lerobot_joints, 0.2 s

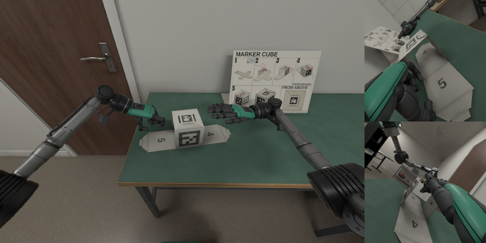R joints 56 28 -27 49 119 -99 -93, 545 -165 857, -11 69 -71, -11 71 70, 28, tips 55 104 74, 26 140 102, 4 153 102, -17 145 98, -39 123 85. L joints 54 37 -37 82 95 -77 -62, 548 121 844, 2 -23 -97, -7 97 -23, 27, tips 17 -18 106, 16 -76 107, 6 -44 75, -10 -40 67, -21 -39 60. Torso joints 206. Base. Head 0 34. Camera 163 0 1258, 72 0 -69, 0 -100 0
{"right_j1.pos": 55.8, "right_j2.pos": 28.4, "right_j3.pos": -26.9, "right_j4.pos": 49.1, "right_j5.pos": 119.4, "right_j6.pos": -99.3, "right_j7.pos": -92.8, "right_grip.pos": 29, "right_thumb_x.pos": 55.5, "right_thumb_y.pos": 104.0, "right_thumb_z.pos": 74.2, "right_index_x.pos": 26.4, "right_index_y.pos": 139.7, "right_index_z.pos": 101.6, "right_middle_x.pos": 4.0, "right_middle_y.pos": 153.4, "right_middle_z.pos": 102.1, "right_ring_x.pos": -17.4, "right_ring_y.pos": 145.0, "right_ring_z.pos": 97.7, "right_little_x.pos": -39.4, "right_little_y.pos": 122.7, "right_little_z.pos": 85.4, "left_j1.pos": 53.8, "left_j2.pos": 36.5, "left_j3.pos": -37.5, "left_j4.pos": 82.2, "left_j5.pos": 95.1, "left_j6.pos": -76.9, "left_j7.pos": -62.0, "left_grip.pos": 28, "left_thumb_x.pos": 16.6, "left_thumb_y.pos": -17.6, "left_thumb_z.pos": 106.3, "left_index_x.pos": 16.2, "left_index_y.pos": -75.9, "left_index_z.pos": 107.1, "left_middle_x.pos": 6.2, "left_middle_y.pos": -43.7, "left_middle_z.pos": 74.7, "left_ring_x.pos": -9.9, "left_ring_y.pos": -40.0, "left_ring_z.pos": 66.5, "left_little_x.pos": -21.3, "left_little_y.pos": -39.4, "left_little_z.pos": 59.6, "t1.pos": 205.7, "forward.pos": 0.0, "left.pos": 0.0, "turn_left.pos": 0.0, "pan.pos": 0.1, "tilt.pos": 33.9}

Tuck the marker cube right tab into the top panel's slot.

{"right_j1.pos": 54.2, "right_j2.pos": 29.3, "right_j3.pos": -28.6, "right_j4.pos": 50.0, "right_j5.pos": 121.2, "right_j6.pos": -97.6, "right_j7.pos": -94.4, "right_grip.pos": 29, "right_thumb_x.pos": 55.6, "right_thumb_y.pos": 103.9, "right_thumb_z.pos": 74.3, "right_index_x.pos": 26.5, "right_index_y.pos": 142.3, "right_index_z.pos": 98.0, "right_middle_x.pos": 4.1, "right_middle_y.pos": 153.1, "right_middle_z.pos": 102.4, "right_ring_x.pos": -17.3, "right_ring_y.pos": 145.0, "right_ring_z.pos": 97.8, "right_little_x.pos": -39.4, "right_little_y.pos": 122.7, "right_little_z.pos": 85.4, "left_j1.pos": 51.4, "left_j2.pos": 34.3, "left_j3.pos": -33.4, "left_j4.pos": 77.6, "left_j5.pos": 100.4, "left_j6.pos": -73.9, "left_j7.pos": -67.1, "left_grip.pos": 28, "left_thumb_x.pos": 16.5, "left_thumb_y.pos": -17.5, "left_thumb_z.pos": 106.1, "left_index_x.pos": 16.1, "left_index_y.pos": -75.9, "left_index_z.pos": 107.1, "left_middle_x.pos": 5.4, "left_middle_y.pos": -43.7, "left_middle_z.pos": 74.2, "left_ring_x.pos": -9.8, "left_ring_y.pos": -40.6, "left_ring_z.pos": 66.1, "left_little_x.pos": -22.0, "left_little_y.pos": -38.6, "left_little_z.pos": 60.2, "t1.pos": 207.1, "forward.pos": 0.0, "left.pos": 0.0, "turn_left.pos": 0.0, "pan.pos": 0.2, "tilt.pos": 33.9}
